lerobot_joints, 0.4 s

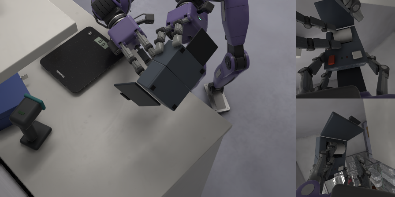R joints 11 31 45 126 85 -60 81, 509 -373 223, 88 43 -21, -35 30 -89, 66. L joints 148 0 -115 103 -154 97 -167, 534 -310 289, 95 -31 4, 22 58 -78, 110. Torso joints 432. Camera 1099 -489 1033, -53 9 -84, 16 99 0
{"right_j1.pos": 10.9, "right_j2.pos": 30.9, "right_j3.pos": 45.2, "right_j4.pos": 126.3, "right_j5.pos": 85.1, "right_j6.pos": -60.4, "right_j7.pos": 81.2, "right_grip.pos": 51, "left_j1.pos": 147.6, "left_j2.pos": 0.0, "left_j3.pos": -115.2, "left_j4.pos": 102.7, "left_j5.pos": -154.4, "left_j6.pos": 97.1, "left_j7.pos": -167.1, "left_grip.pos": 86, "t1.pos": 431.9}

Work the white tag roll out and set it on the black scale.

{"right_j1.pos": 10.8, "right_j2.pos": 30.9, "right_j3.pos": 45.2, "right_j4.pos": 126.4, "right_j5.pos": 85.2, "right_j6.pos": -60.4, "right_j7.pos": 81.3, "right_grip.pos": 51, "left_j1.pos": 149.2, "left_j2.pos": 1.6, "left_j3.pos": -114.5, "left_j4.pos": 103.7, "left_j5.pos": -151.4, "left_j6.pos": 93.5, "left_j7.pos": -162.9, "left_grip.pos": 76, "t1.pos": 431.8}
